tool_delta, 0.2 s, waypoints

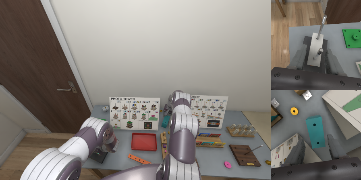R 280 855 571, -1 100 -1, -89 0 46, 58. L -276 823 309, -66 71 24, 35 2 94, 47. Base. Head -17 43. Camera 1742, 0 69 73, 100 0 0

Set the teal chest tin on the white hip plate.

R504502509500500500513 L528498477500500500500 E500500
